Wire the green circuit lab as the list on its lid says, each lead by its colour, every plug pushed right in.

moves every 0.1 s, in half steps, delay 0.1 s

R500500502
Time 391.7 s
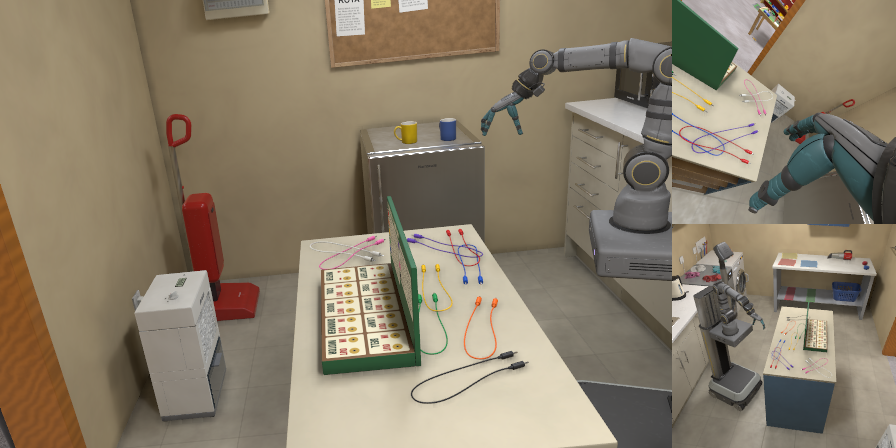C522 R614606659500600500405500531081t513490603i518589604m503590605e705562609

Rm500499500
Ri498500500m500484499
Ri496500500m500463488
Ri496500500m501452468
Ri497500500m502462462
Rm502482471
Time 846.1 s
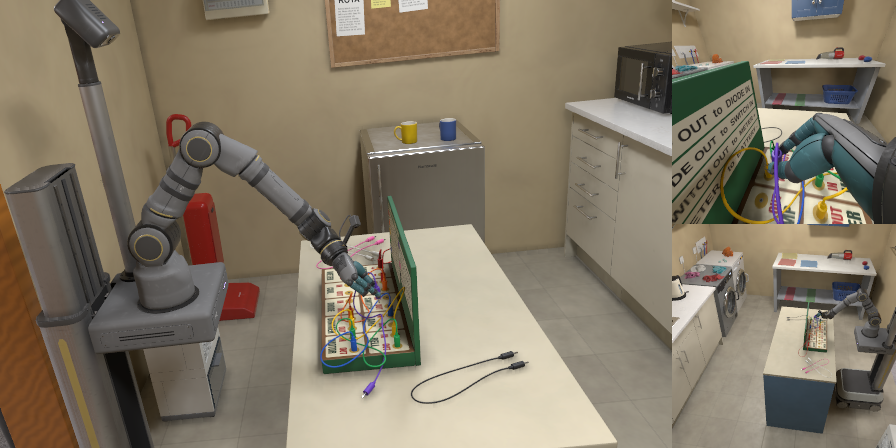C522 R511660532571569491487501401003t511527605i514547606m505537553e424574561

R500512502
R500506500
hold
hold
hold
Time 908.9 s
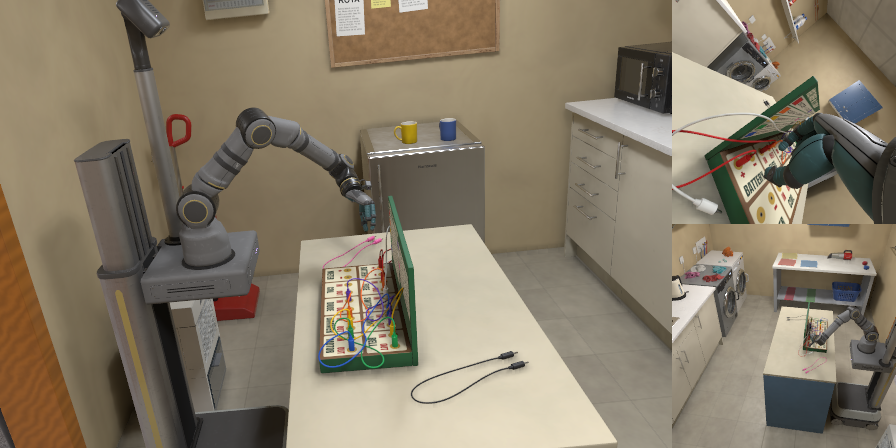C522 R512657622501592461543464417017t512519605i513560605m505537562e443579621

R509536508490494596500
R507538507499496591500
R505534505504498574500
R503526505505500552500
R502518502505500531500
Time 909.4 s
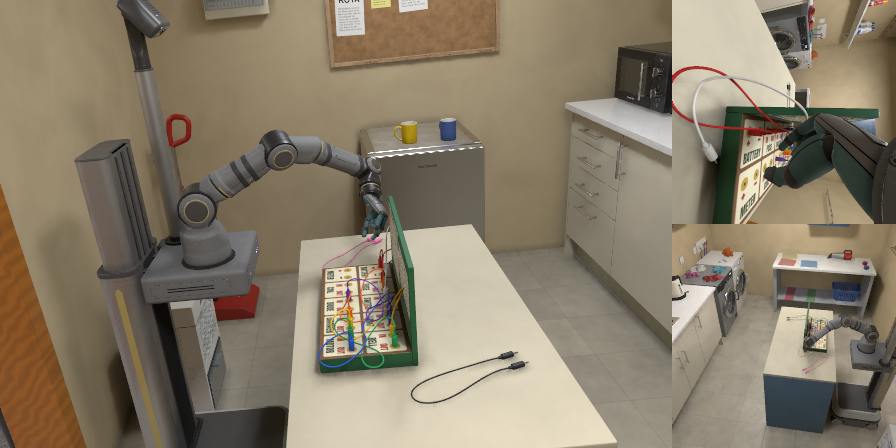C522 R512663624451576456560492420017t512519605i513560605m505537562e456596625

R502510500503500517500
hold
hold
hold
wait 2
R498516500
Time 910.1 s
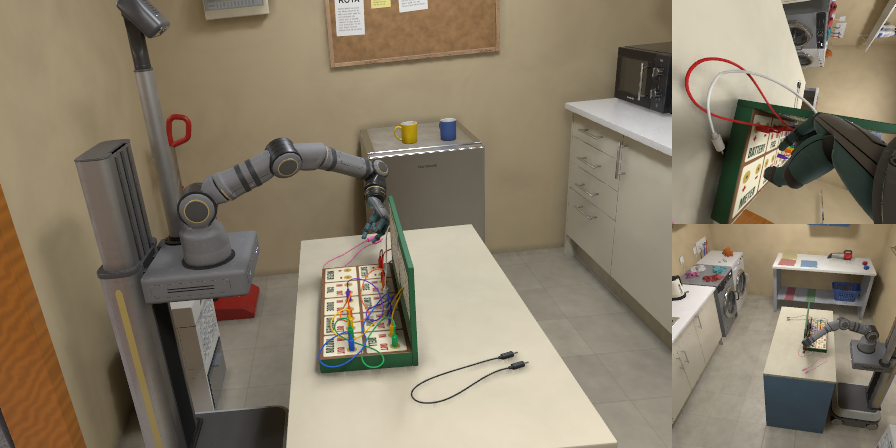C522 R512665624444571458560500420017t512519605i513560605m505537562e458602626

R496538499
R492574501500496500500
R489604502
R487618502500494500500
R489614502
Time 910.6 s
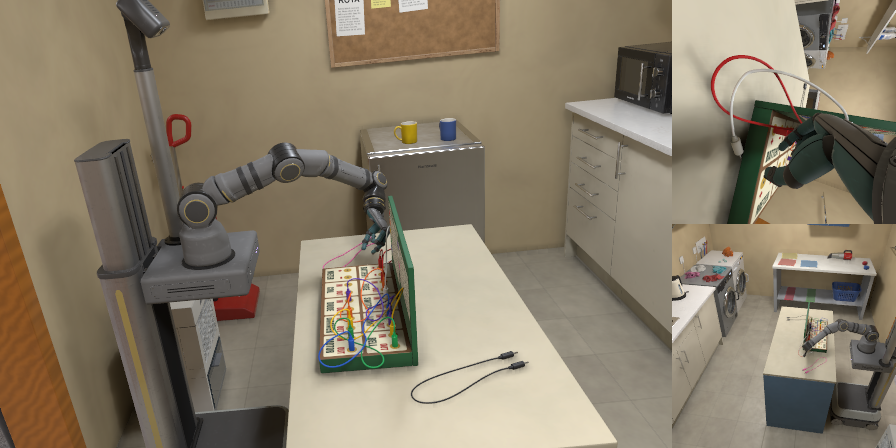C522 R511676625444571457561500421017t513519605i513560605m505537562e459606627

R492588501
R496556501
R498528500
hold
hold
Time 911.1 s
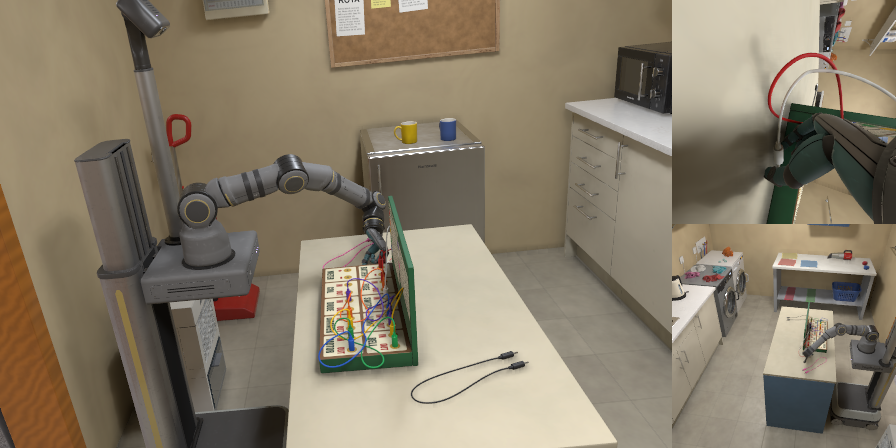C522 R510690625445571456562500422017t512519605i513560605m505537562e461615628

hold
R501500496t501503500i500498500
R503500494t501505500i500496500
R504500490
R506500491t501506500i500495500
Rt501505500i500495500
R503500492t501505500i500495500
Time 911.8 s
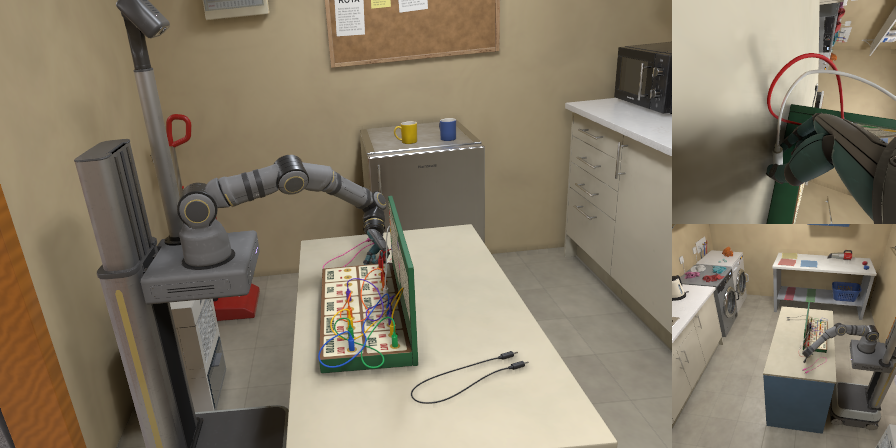C522 R511690624445571456562500422010t512524605i512556605m506537562e461615628

Rt501505500i501495500
Rt501505500i501494500
Rt501505500i501494500
R500502498t501502500i501494500
Rt501508498i501492498
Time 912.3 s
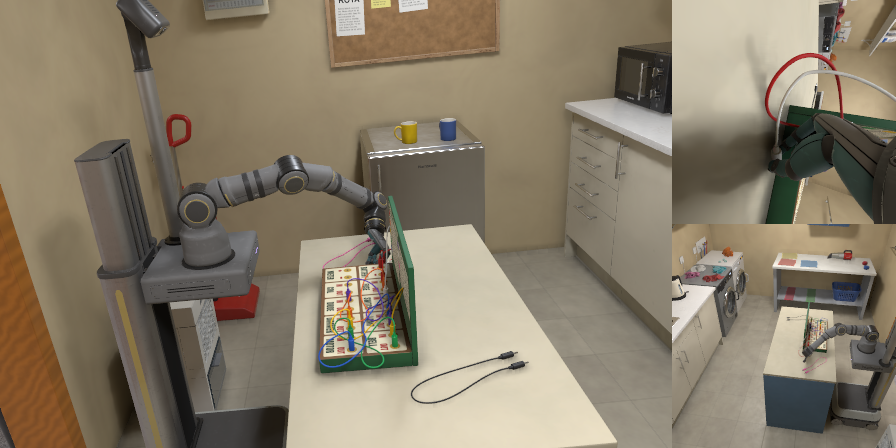C522 R511690624445571456562500422003t512529605i513552606m506537562e461615628

Rt502515495i503485495m500500498
Rt502520493i503480492m500500497
hold
Rm500500497
Rm500500497
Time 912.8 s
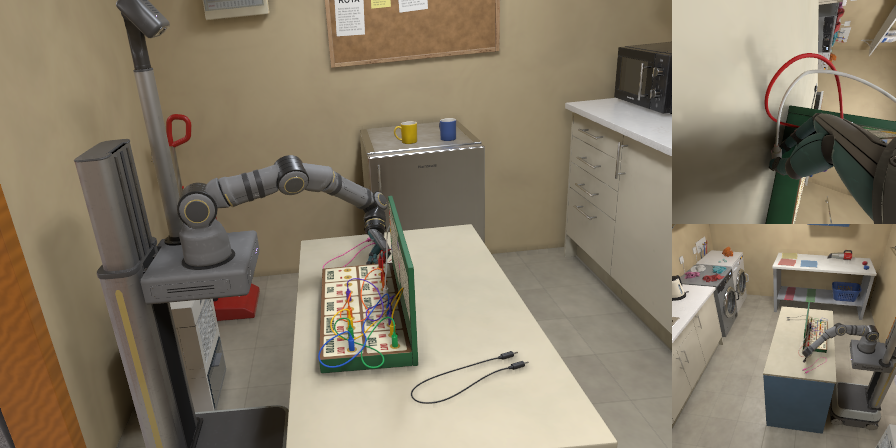C522 R511690624445571456562499422000t512531605i513551606m506537559e461615628

R498500500
R498486500500498500500
R498466500498496498500m500500497
R495426493494490485500t502516494i503483493
R492388486491486468500t501511497i502487496
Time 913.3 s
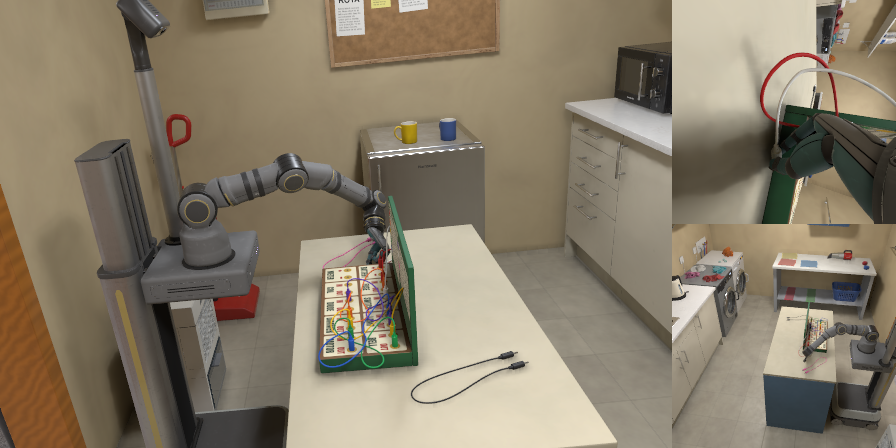C522 R511688624446571455563499423000t512531605i513551606m506537556e461614628

R487358480491482448500t501509497i501489496m500501498
R484342473489480431500i502489497
R481340468494482420500
R476348461498484415500t502512496i502488496
R471362442505490412500t502514496i502486495
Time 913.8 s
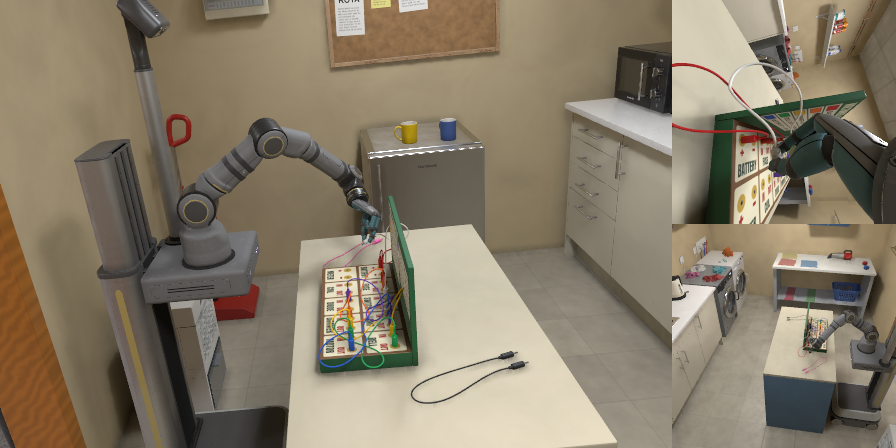C522 R511664620477581446567473431002t512530605i513550606m506538553e450587623

R467378419509496410500t502512496i502488495
R464408390515504413500t501510497i501490497
R460438367522512417500
R457468351530520422500i501490497
R454486342535526425500
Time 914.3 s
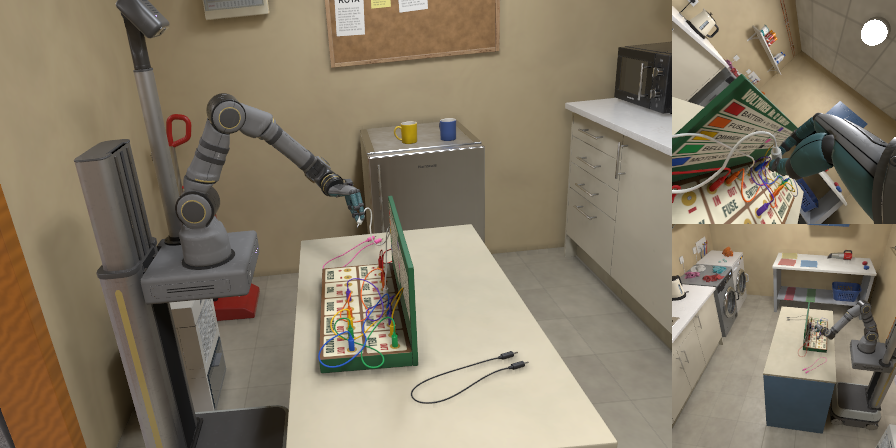C522 R506641602532582452539443428002t512530605i513550606m506538553e427567617

R455498338539532428500
R455510338544536431500
R458534345549540437500
R462564355554540446500
R468598377558540455500t502511496i502489496
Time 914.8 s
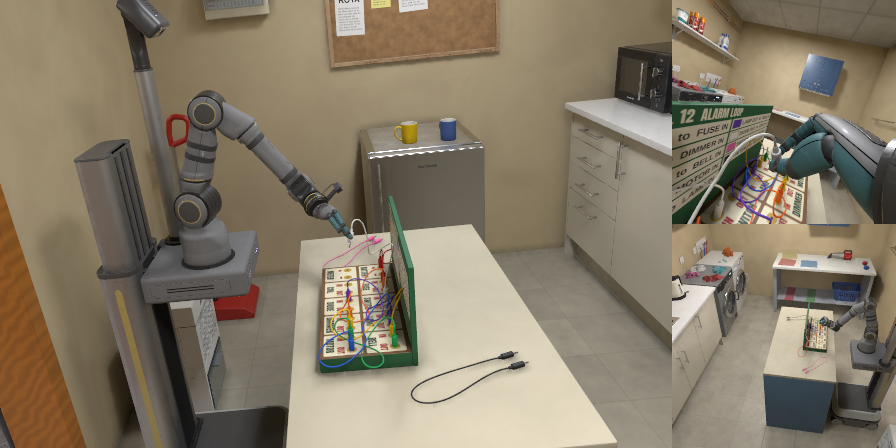C522 R498642572559572463496457410002t512530605i513550606m506538553e416563612

R475622400561538464500t502513496i502487496
R482628430555534475500t502515495i502485495
R488618453545526485500t503516494i503484494
R492586474532518493500t503518494i503482493
R496554487t503519493i504481492
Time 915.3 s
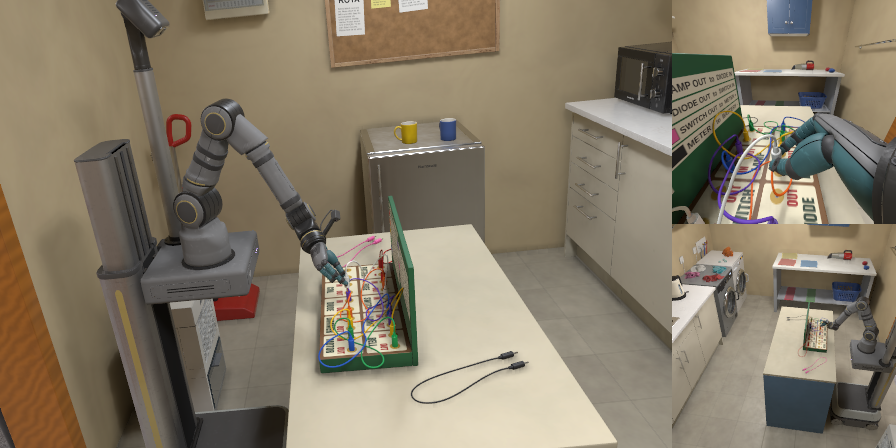C522 R494664556567570474469494405001t512530605i513550606m506538553e427568604

R499528496
R500512498504502501500t502514495i501486495
Rt505509497i494491496
Rt505507498i493493497
R500500500i498490497
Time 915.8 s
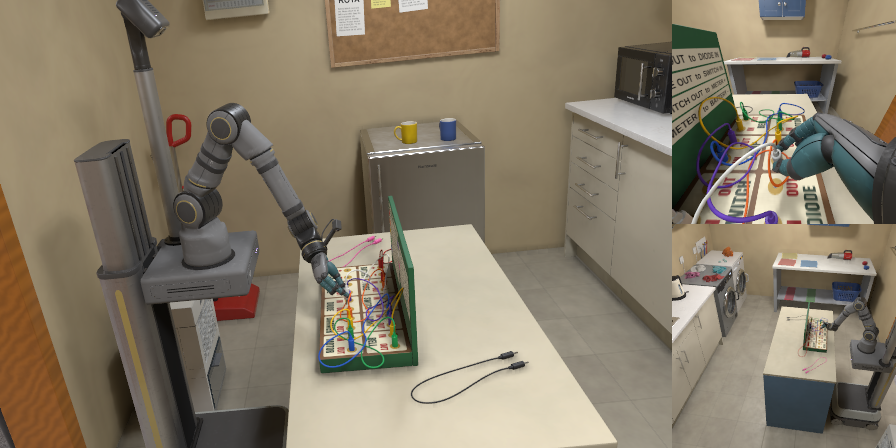C522 R493669555566571476466500406000t509531604i515550606m506538553e431571601

hold
hold
hold
R503508505507500497500
R504518511511500494500
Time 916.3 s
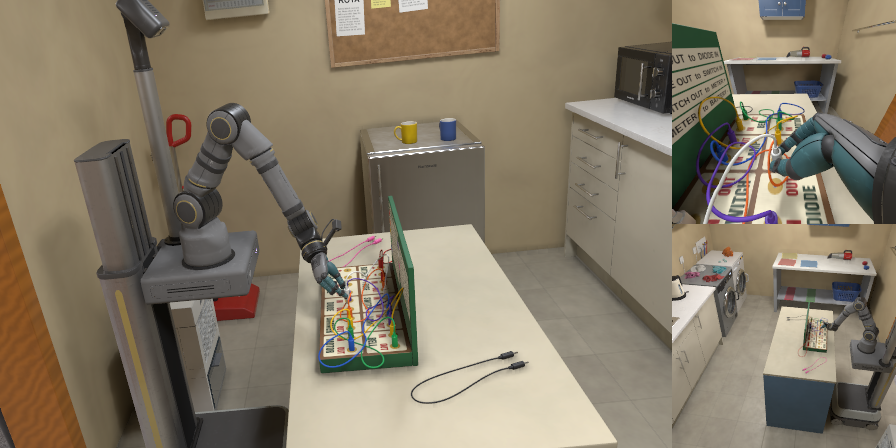C522 R493669555566571476466500406002t510530605i513550606m506538553e431571601

R506524513514500492500
R504526511511500494500
R503522507
R502518502504500499500e506508487
R502512500
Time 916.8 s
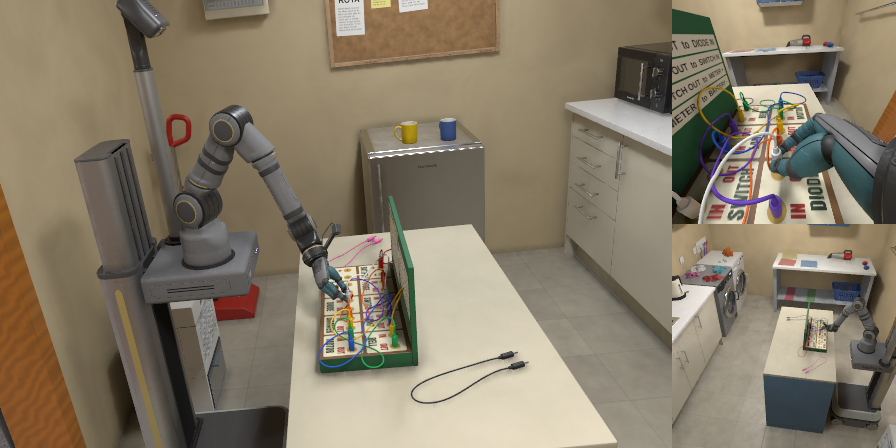C522 R494674557569570481466508406002t510530605i513550606m506538553e432572600

R500510500
R500510500
R500510500
hold
hold
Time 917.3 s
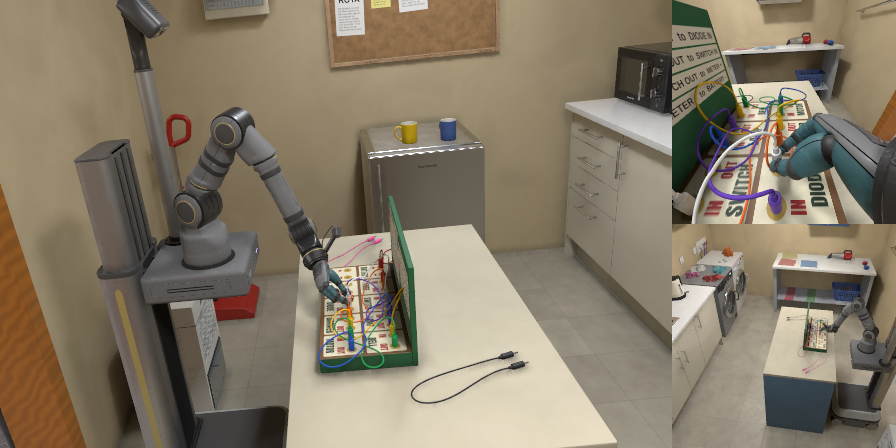C522 R494676557569570482466508406002t511530605i513550606m506538553e433573598

hold
R502504500t503513496i502487495
R502506500498500502500t503515495i503485494
R502510500t503516495i503484494
R502514500t503518493i503482493
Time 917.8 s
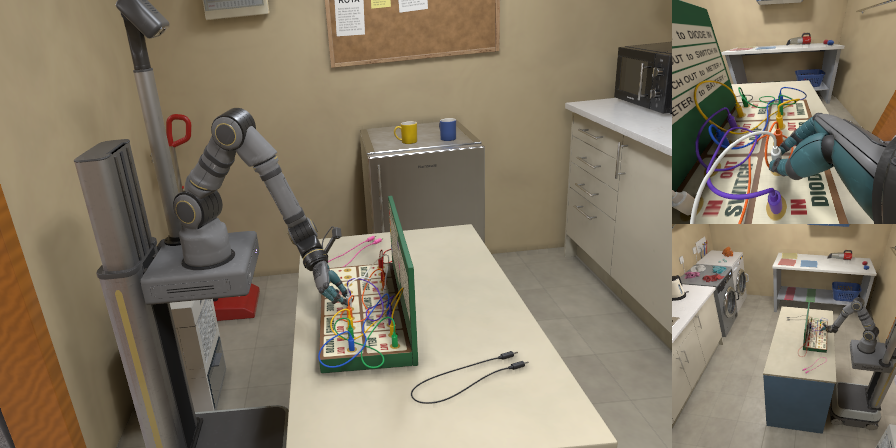C522 R494676557569570481466508406002t511530605i514550606m506538553e434574598

R500516500t503520493i503481493
R500518500
R500520500i502481492
R502520498t502519493
R505520497
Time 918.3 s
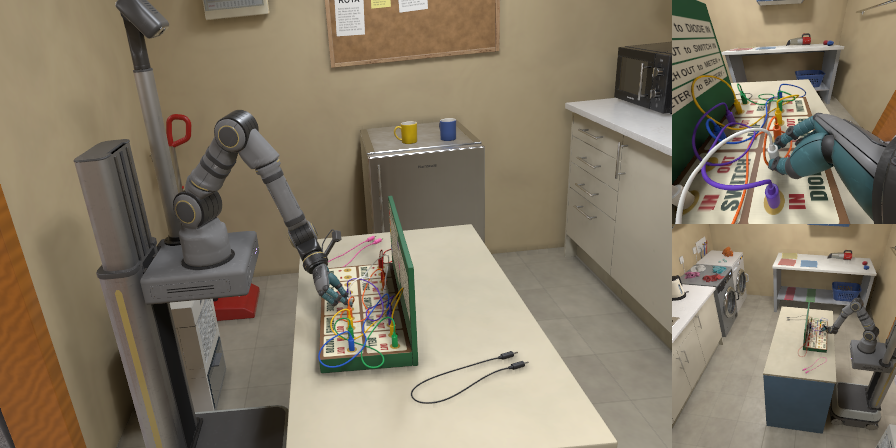C522 R494678557569570481466507406000t513531605i523548606m506538553e436575597

R505520497i493484493
R503520496
R502520498
Ri491487494
hold
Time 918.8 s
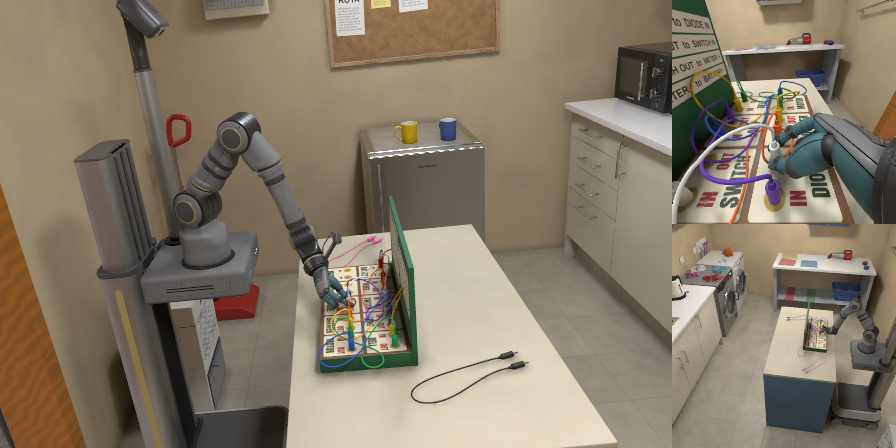C522 R494680558569570481467507406000t513531605i525546605m506538553e437576597

hold
Ri497482492
hold
R498514500502500502500
hold
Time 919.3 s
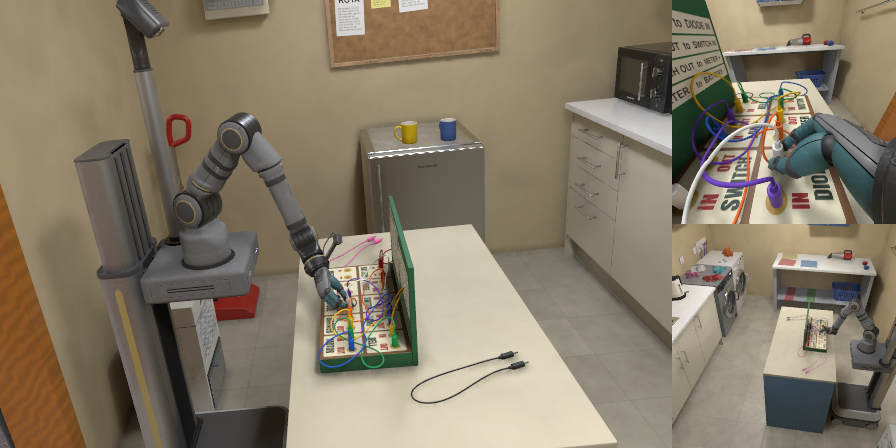C522 R495680557569569480467507406000t513531605i515549606m506538553e437577597

hold
R498508502502500502500
R498502502500500500500t501512495i501487495m500499502
R498500502t500501498i499498498m500500505
R498498502500500502500t500493499i499506499m500498507
R498490500504500515500t499492500i498508500m500499507
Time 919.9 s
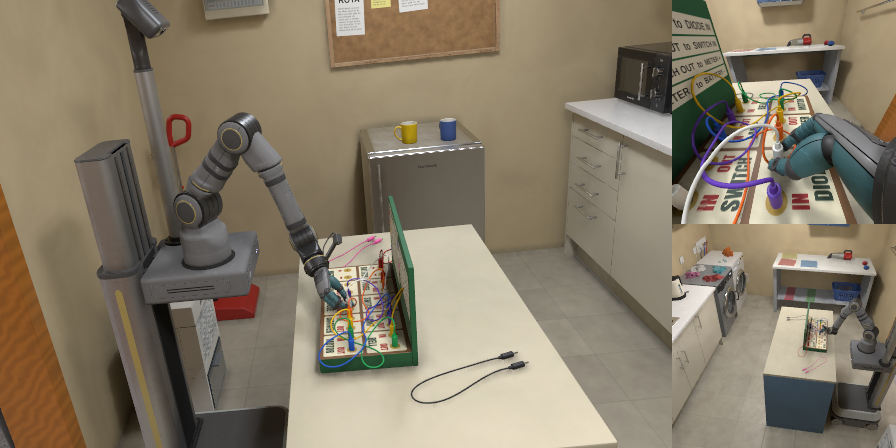C522 R495680557570569481467507406002t513529605i514550605m506537556e437577597

R500480500505500529500t500492500i498507500m500500505
R505468497509500544500t499496500i498505500m500500502
R509462497513498555500t500499500i499501500m500500501
R511458498516498560500
R512458500516496562500
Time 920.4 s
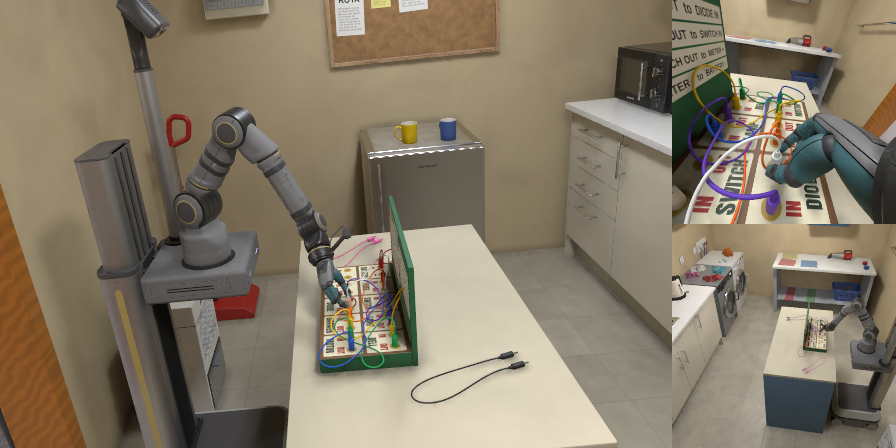C522 R494677556555582483465503406013t512522604i512557605m506537562e434573599

R512464502516496558500
R508470503514496551500
R506482503510498536500
hold
hold
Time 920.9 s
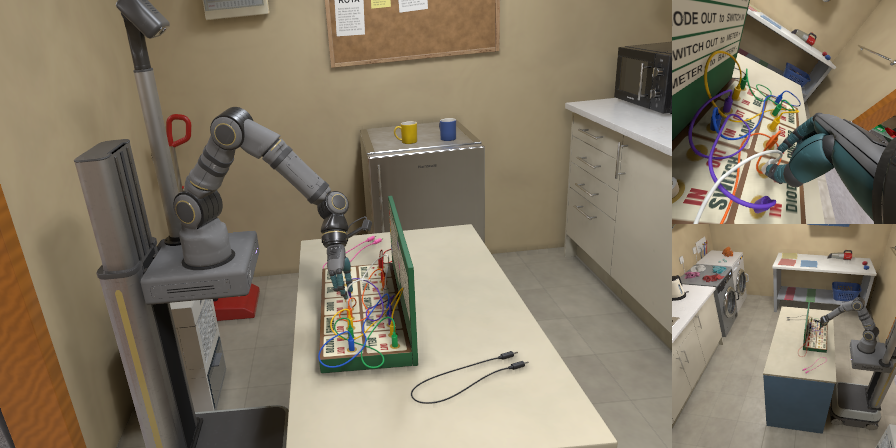C522 R495670557522597492466500406012t513522604i512557605m506536562e433573598

R500498500502500502500
hold
hold
Rt500501500i504499500m499495503
Ri505499500m499498508
Ri505499500m499506513
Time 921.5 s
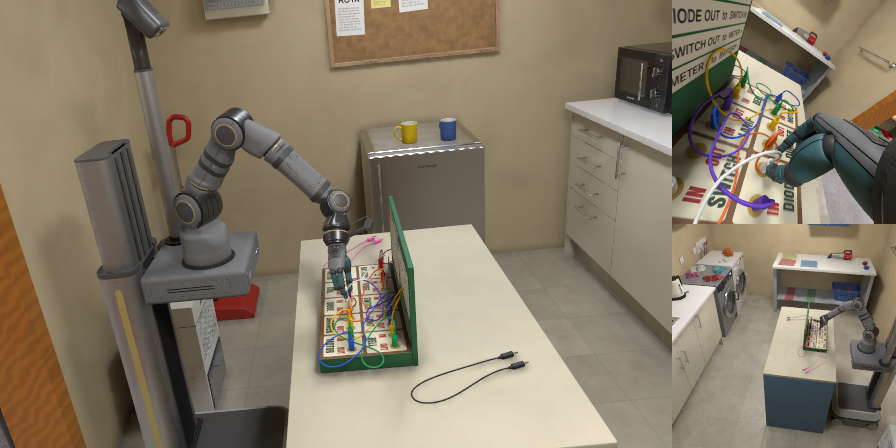C522 R495670557520598493467500406011t513522604i513557605m506536563e434574597

Rm499507514
Rm499509514
Rm499511513
Rm500513512
Rm500513511
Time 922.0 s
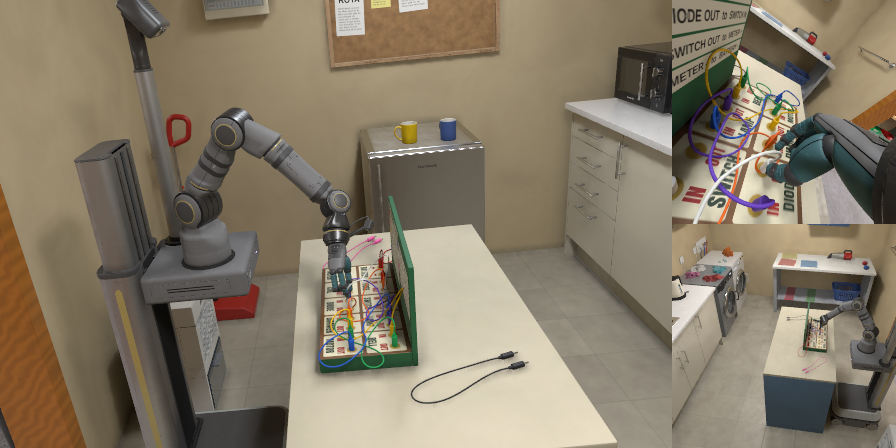C522 R495670557520598493467500406013t513523604i518556605m504541580e434574597

Rm500510508
Rm500507507
Rm500506506
Rm500505506
Rm500505505
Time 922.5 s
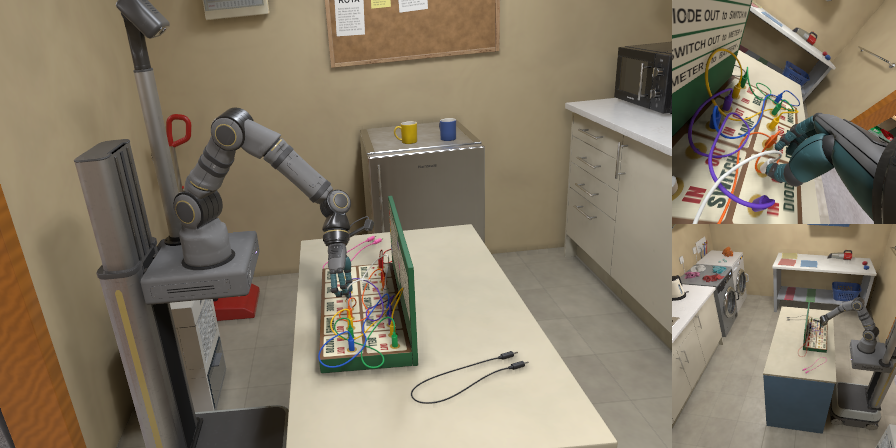C522 R495670557520598493467500406021t513523604i518556605m504558596e434574597

Rm500505505
Rt501506500i500494500m500491503
Rt501510500i500490500m499489503
Rm499489503
Rm500489502
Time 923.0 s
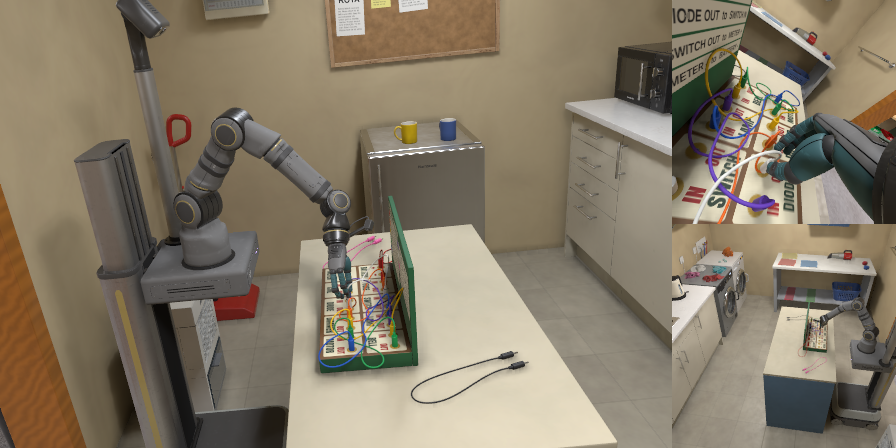C522 R495670557520598493467500406015t513527605i518552606m504557604e434574597

hold
hold
hold
hold
hold
hold
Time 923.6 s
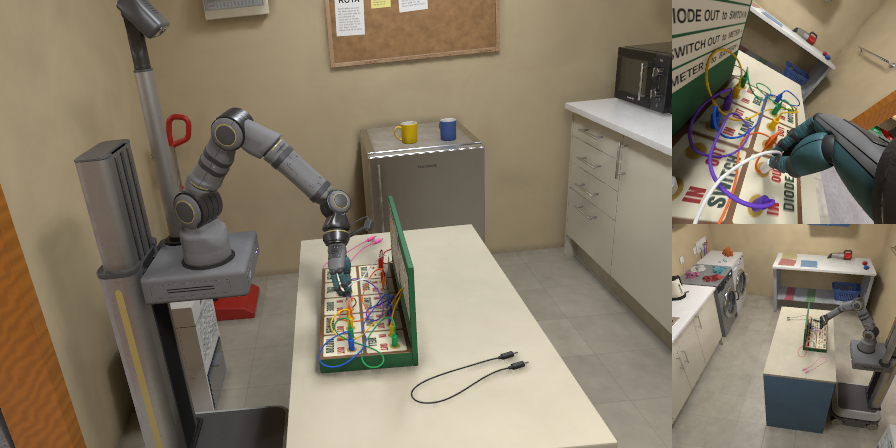C522 R495670557520598493467500406000t514533604i518546606m504546606e434574597

R500502500
R500508500
R500512500
R500516500
R500516500
R500516500
R500516500i500499500
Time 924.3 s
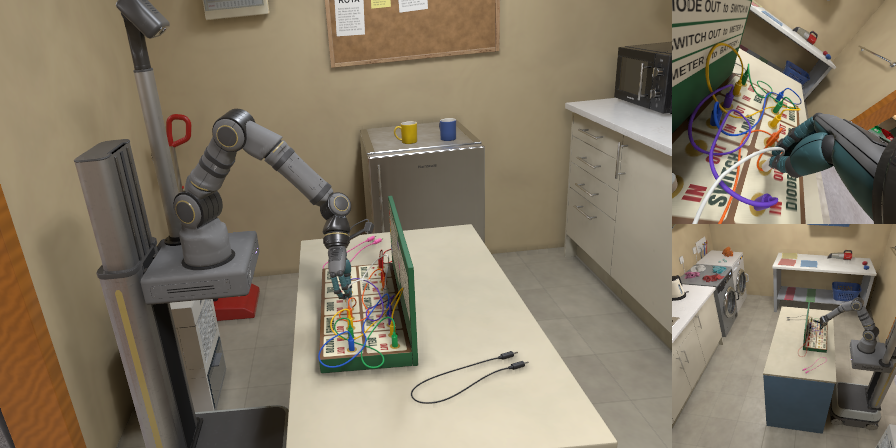C522 R495672557520598493467500406000t514533604i518546606m504546606e435574597

R500518500t499500500
R502522500t499501500i500498499m499502501
R502524500m499505503
R502526500t498503499i499498498m498511506
R500528500t498504498m498516508
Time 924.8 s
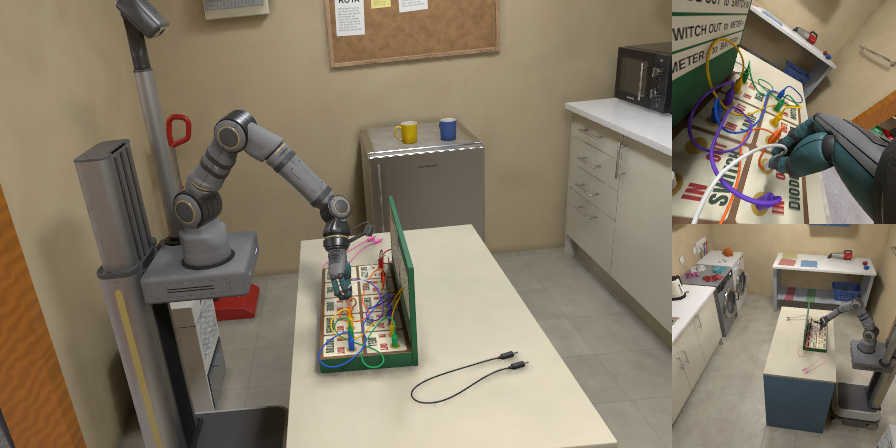C522 R495674557520598493467500406000t514532605i518546605m504540601e436575597

R500532500
R500534498t497500500i500497500m501504503
Ri500494500
R498526500i499489498m501493497
R500500500t499507499i498489497m500496498
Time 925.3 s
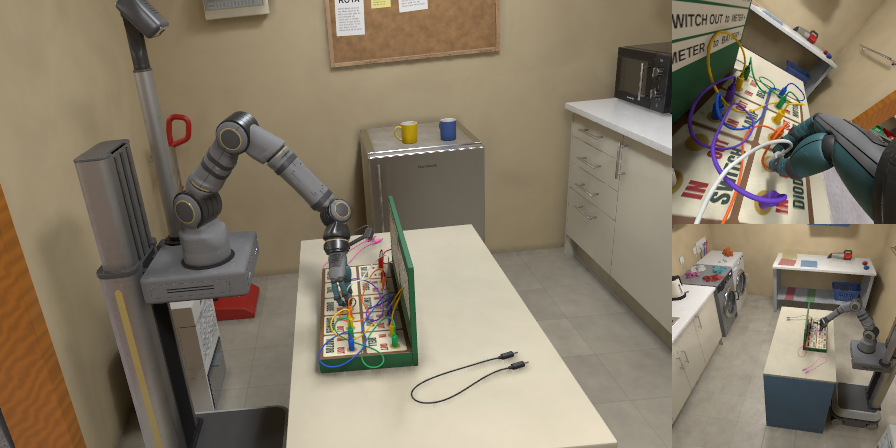C522 R495677557520598493467500406007t512530605i518549606m504549607e437577596

R500490502t500511498i498487496m500495496
R500486502t502515497m500493495
R500482502
R498482502
R498484502t501507496m501498501
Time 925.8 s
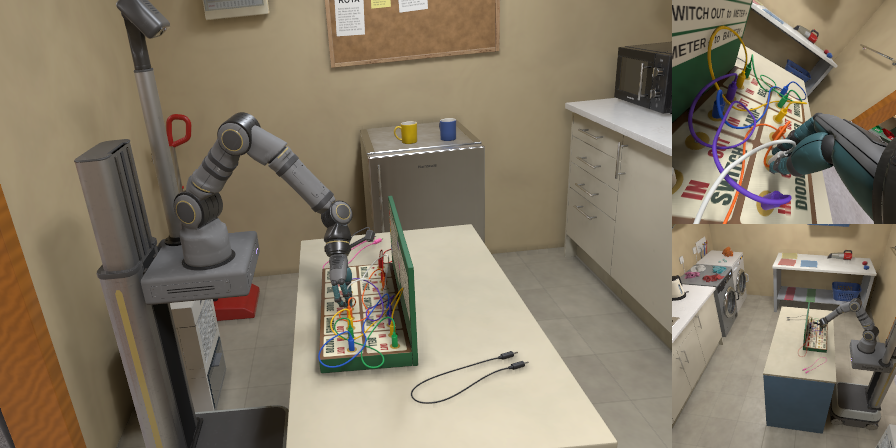C522 R495677557520598493467500406005t510529606i517547607m503547605e437577596

Rt501506495m502497501
Rt501504495m502496501
Rt503509493m502494499
Rt504515493m501493497
Rt504519494m500493495
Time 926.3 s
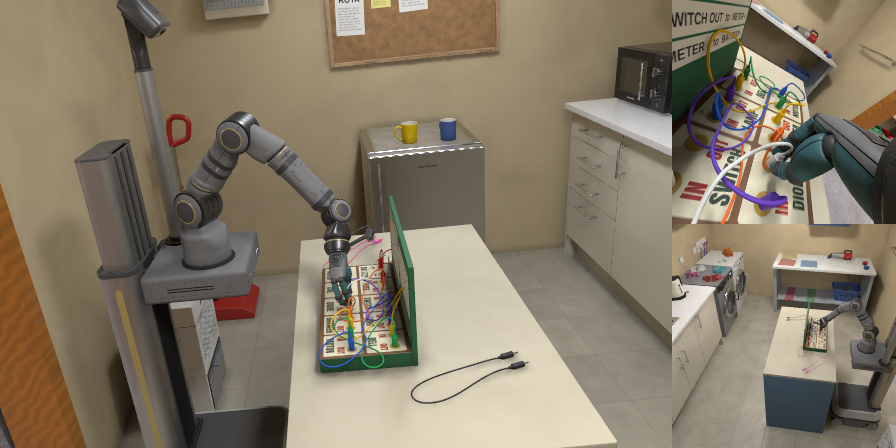C522 R495676557519598493466500406007t510528603i517547607m505546607e436576596

R502492502t500499500i500506501m500509501
Rt498484500i500511501m499512499
Rt497478500i499511501m498512498
Rt498481500i500511500m499512498
Rt500496500i501510499m499507499
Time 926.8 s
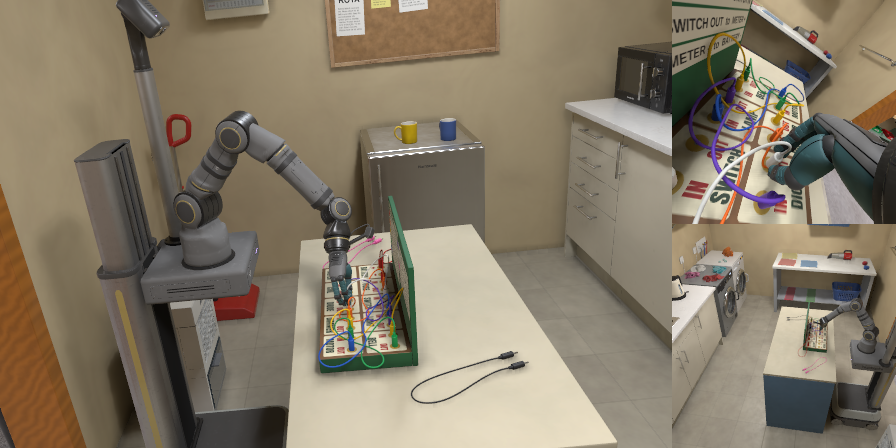C522 R495675557520598493467500406025t510518603i517556608m504556606e436576597

Rt501505501i501506499m500502500
Rt501508501i501500498
hold
hold
hold
